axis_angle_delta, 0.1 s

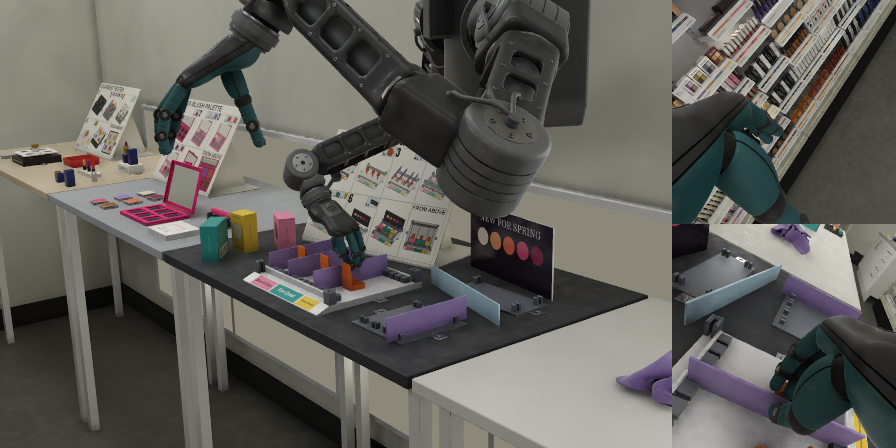R 226 -345 62, -16 -4 -99, -46 89 4, 11, tips 15 34 124, 24 60 125, 7 60 125, -11 42 61. L 460 301 433, 0 0 -100, -100 0 0, 96, tips 15 12 123, 21 -106 124, 4 -106 125, -12 -107 122. Base. Camera 398 1477 617, -8 -97 -25, -100 9 -4

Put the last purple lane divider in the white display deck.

right position: 0.0 0.0 0.1; gripper: 1.3; thumb: 0.0 -0.3 0.0; index: 0.0 0.2 0.0; middle: 0.0 0.2 0.0; ring: 0.1 -0.1 0.3
left position: 0.0 0.0 0.0
